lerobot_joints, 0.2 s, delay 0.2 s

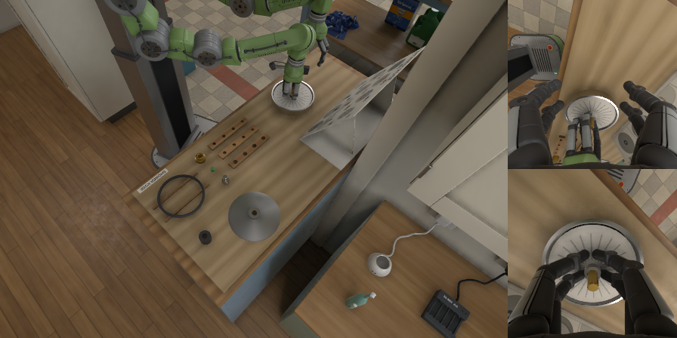R joints -26 9 54 41 130 135 46, 521 21 931, -4 -1 -100, -34 94 1, 3, tips 18 -11 145, 18 8 146, -18 20 147, -18 -20 147. L joints 1 1 61 56 117 162 -69, 537 169 995, 0 -14 -99, 100 0 0, 91, tips 18 54 147, 18 -53 147, -18 -54 147, -18 54 146. Torso joints 764. Base. Camera 725 -828 1835, -18 46 -87, 92 40 2
{"right_j1.pos": -26.2, "right_j2.pos": 9.3, "right_j3.pos": 54.2, "right_j4.pos": 41.1, "right_j5.pos": 130.0, "right_j6.pos": 135.3, "right_j7.pos": 45.6, "right_grip.pos": 2, "right_thumb_x.pos": 18.4, "right_thumb_y.pos": -11.1, "right_thumb_z.pos": 145.3, "right_index_x.pos": 18.4, "right_index_y.pos": 7.6, "right_index_z.pos": 145.7, "right_middle_x.pos": -18.4, "right_middle_y.pos": 20.0, "right_middle_z.pos": 146.9, "right_ring_x.pos": -18.4, "right_ring_y.pos": -20.1, "right_ring_z.pos": 146.9, "left_j1.pos": 0.8, "left_j2.pos": 0.7, "left_j3.pos": 61.1, "left_j4.pos": 56.0, "left_j5.pos": 117.1, "left_j6.pos": 161.8, "left_j7.pos": -68.7, "left_grip.pos": 72, "left_thumb_x.pos": 18.5, "left_thumb_y.pos": 53.7, "left_thumb_z.pos": 146.8, "left_index_x.pos": 18.4, "left_index_y.pos": -53.5, "left_index_z.pos": 146.8, "left_middle_x.pos": -18.4, "left_middle_y.pos": -53.5, "left_middle_z.pos": 146.7, "left_ring_x.pos": -18.4, "left_ring_y.pos": 53.6, "left_ring_z.pos": 146.4, "t1.pos": 764.3, "forward.pos": 0.0, "left.pos": 0.0, "turn_left.pos": 0.0}

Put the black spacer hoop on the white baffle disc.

{"right_j1.pos": -26.3, "right_j2.pos": 9.1, "right_j3.pos": 58.5, "right_j4.pos": 39.4, "right_j5.pos": 126.6, "right_j6.pos": 140.0, "right_j7.pos": 42.4, "right_grip.pos": 100, "right_thumb_x.pos": 18.4, "right_thumb_y.pos": -90.8, "right_thumb_z.pos": 137.0, "right_index_x.pos": 18.4, "right_index_y.pos": 90.9, "right_index_z.pos": 137.3, "right_middle_x.pos": -18.4, "right_middle_y.pos": 89.8, "right_middle_z.pos": 136.3, "right_ring_x.pos": -18.4, "right_ring_y.pos": -90.0, "right_ring_z.pos": 136.3, "left_j1.pos": 0.8, "left_j2.pos": 0.7, "left_j3.pos": 61.1, "left_j4.pos": 56.0, "left_j5.pos": 117.1, "left_j6.pos": 161.8, "left_j7.pos": -68.7, "left_grip.pos": 72, "left_thumb_x.pos": 18.5, "left_thumb_y.pos": 53.5, "left_thumb_z.pos": 146.7, "left_index_x.pos": 18.4, "left_index_y.pos": -53.3, "left_index_z.pos": 146.6, "left_middle_x.pos": -18.4, "left_middle_y.pos": -53.1, "left_middle_z.pos": 146.5, "left_ring_x.pos": -18.4, "left_ring_y.pos": 53.5, "left_ring_z.pos": 146.3, "t1.pos": 764.3, "forward.pos": 0.1, "left.pos": 0.1, "turn_left.pos": 0.0}
